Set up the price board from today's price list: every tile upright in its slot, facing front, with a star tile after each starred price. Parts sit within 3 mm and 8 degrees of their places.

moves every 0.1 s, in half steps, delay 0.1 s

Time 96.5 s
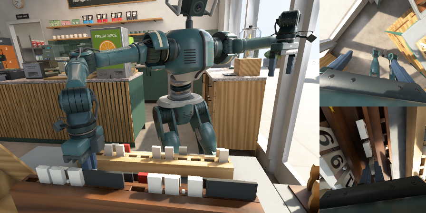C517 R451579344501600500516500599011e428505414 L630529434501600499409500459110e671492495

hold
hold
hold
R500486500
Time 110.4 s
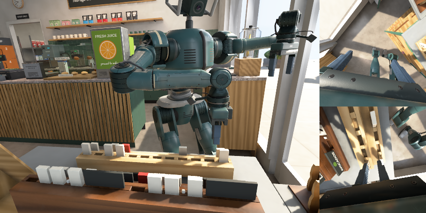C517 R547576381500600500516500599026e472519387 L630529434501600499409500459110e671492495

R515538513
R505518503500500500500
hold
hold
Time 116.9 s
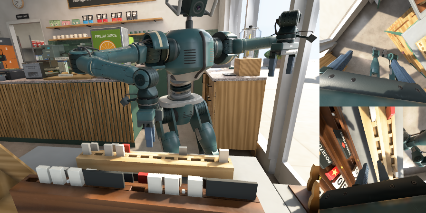C517 R488572377501600500516500599026e425503417 L630529434501600499409500459110e671492495

R419512575
R422520573e469452590
R428530569e480460581
R442538555e489470558
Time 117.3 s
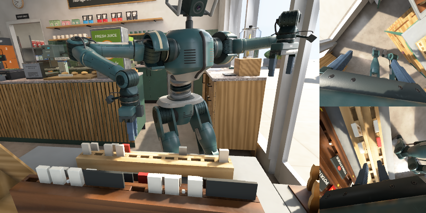C517 R470575393500600500516500599026e416492437 L630529434501600499409500459110e671491495

R464542534
R484534516
hold
hold
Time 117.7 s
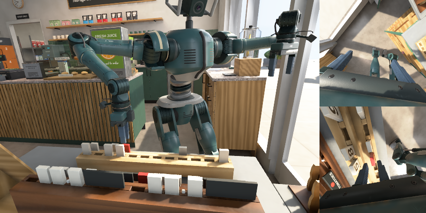C517 R462583401500600500516500599026e414488444 L630529434501600499409500459110e671492495

hold
hold
hold
R501500498
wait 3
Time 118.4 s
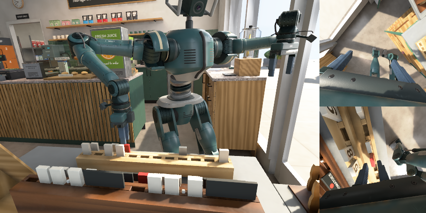C517 R462583401500600500517500599026e415488444 L630529434501600499409500459110e671492495

R498512499
R498524499
R500532500
R500536500
R500530500
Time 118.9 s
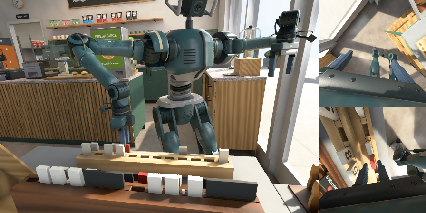C517 R462588400500600500517500599026e415489441 L630529434501600499409500459110e671492495

R500522500500500500474
R500512500
R500506500
hold
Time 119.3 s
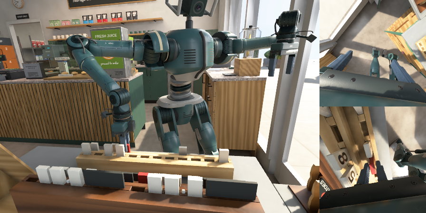C517 R462593400500600500517500599015e416491438 L630529434501600499409500459110e671492495

hold
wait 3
R500480500
R498456499
R495430494
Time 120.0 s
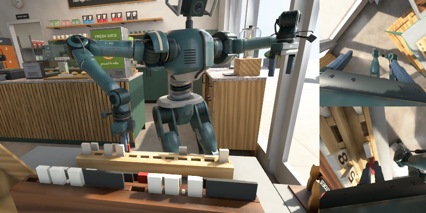C517 R462591400500600500517500599011e415491439 L630529434501600499409500459110e671492495

R489414488
R473414476e495482545
R457424460e495494538
R441444444e499502516
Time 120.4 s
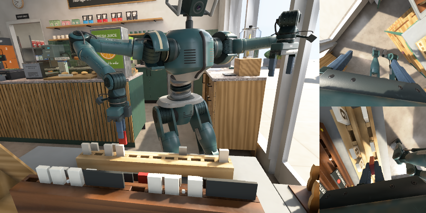C517 R459575398500600500516500599011e414485448 L630529434501600499409500459110e671492495

R431468438e501506496
R426488434e501512481
R425502433
R424510430
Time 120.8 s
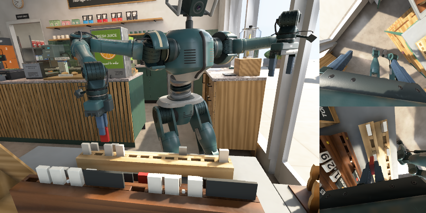C517 R445567385501600501516499599011e414487449 L630529434501600499409500459110e671492495

R424516430
R426518434
R432522440
R449524455
